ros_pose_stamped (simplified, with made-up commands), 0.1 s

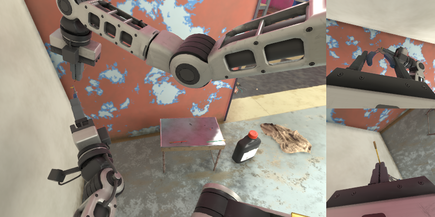R 663 -201 573, 37 5 -93, -84 -40 -36, 1. L 566 -112 531, 84 -50 20, -17 10 98, 72. Camera 202 77 838, 39 -66 -65, -87 -50 -1
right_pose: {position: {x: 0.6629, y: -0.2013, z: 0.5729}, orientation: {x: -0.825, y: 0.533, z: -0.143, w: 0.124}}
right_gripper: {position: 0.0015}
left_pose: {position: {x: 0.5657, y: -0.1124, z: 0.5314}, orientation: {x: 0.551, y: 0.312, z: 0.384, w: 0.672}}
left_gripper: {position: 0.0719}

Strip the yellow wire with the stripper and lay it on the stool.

right_pose: {position: {x: 0.6625, y: -0.2036, z: 0.5723}, orientation: {x: -0.826, y: 0.531, z: -0.145, w: 0.123}}
right_gripper: {position: 0.0000}
left_pose: {position: {x: 0.5660, y: -0.1128, z: 0.5318}, orientation: {x: 0.551, y: 0.312, z: 0.383, w: 0.673}}
left_gripper: {position: 0.0625}
